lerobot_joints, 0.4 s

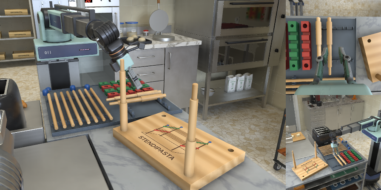R joints -8 90 126 126 27 -83 -85, 764 207 105, 4 47 -88, 100 1 5, 32. Torso joints 701. Base. Camera 1680 -160 437, -86 37 -36, 40 92 0
{"j1.pos": -8.2, "j2.pos": 89.6, "j3.pos": 126.0, "j4.pos": 126.0, "j5.pos": 27.4, "j6.pos": -83.4, "j7.pos": -85.1, "grip.pos": 34, "t1.pos": 701.3, "forward.pos": 0.0, "left.pos": 0.0, "turn_left.pos": 0.0}

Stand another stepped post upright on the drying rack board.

{"j1.pos": -7.7, "j2.pos": 87.5, "j3.pos": 123.0, "j4.pos": 123.0, "j5.pos": 29.8, "j6.pos": -83.7, "j7.pos": -83.7, "grip.pos": 34, "t1.pos": 701.3, "forward.pos": 0.0, "left.pos": -0.2, "turn_left.pos": 0.0}
